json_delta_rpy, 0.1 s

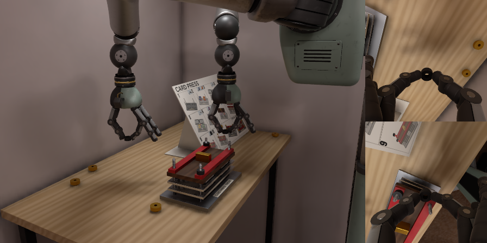R 323 -16 948, 0 0 -100, -88 -48 0, 15, tips 0 -18 145, 23 87 141, 0 15 146, -23 83 143. L 550 202 958, 1 1 -100, 94 34 1, 15, tips 0 19 145, 23 -87 141, 0 -14 146, -23 -89 140. Base. Camera -41 919 1250, 47 -84 -27, -87 -48 -2

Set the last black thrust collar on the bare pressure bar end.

{"right": {"position": {"x": -7.8, "y": 13.2, "z": 4.4}, "rotation": {"roll": 0.0, "pitch": -0.3, "yaw": -3.6}, "grip": 0.01}, "left": {"position": {"x": -22.9, "y": 2.3, "z": 2.6}, "rotation": {"roll": 0.1, "pitch": 0.0, "yaw": -2.6}, "grip": 0.01, "ring": {"ring_x": 0.0, "ring_y": -1.5, "ring_z": -1.6}}}
